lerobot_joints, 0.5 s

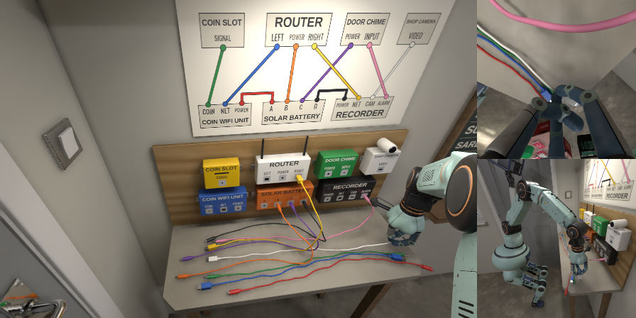R joints 38 36 83 7 50 43, 437 -362 808, 1 -5 -100, 10 -99 5, 12, tips 0 28 100, 6 3 145, -6 3 145. Torso joints 159. Base. Head -8 34. Camera 69 198 1428, 82 -11 -56, -13 -99 0
{"j1.pos": 37.7, "j2.pos": 36.2, "j3.pos": 83.0, "j4.pos": 6.8, "j5.pos": 50.0, "j6.pos": 42.7, "grip.pos": 9, "thumb_x.pos": 0.0, "thumb_y.pos": 28.2, "thumb_z.pos": 100.3, "index_x.pos": 6.1, "index_y.pos": 3.3, "index_z.pos": 144.7, "middle_x.pos": -6.2, "middle_y.pos": 3.4, "middle_z.pos": 144.6, "t1.pos": 159.4, "forward.pos": 0.0, "left.pos": 0.0, "turn_left.pos": 0.0, "pan.pos": -7.5, "tilt.pos": 34.1}

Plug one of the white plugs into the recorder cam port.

{"j1.pos": 37.3, "j2.pos": 32.6, "j3.pos": 82.4, "j4.pos": 7.8, "j5.pos": 53.8, "j6.pos": 23.2, "grip.pos": 15, "thumb_x.pos": 0.0, "thumb_y.pos": 28.1, "thumb_z.pos": 100.3, "index_x.pos": -13.2, "index_y.pos": 1.4, "index_z.pos": 133.0, "middle_x.pos": 13.0, "middle_y.pos": 2.0, "middle_z.pos": 132.9, "t1.pos": 159.4, "forward.pos": 0.0, "left.pos": 0.0, "turn_left.pos": 0.0, "pan.pos": -7.5, "tilt.pos": 34.2}
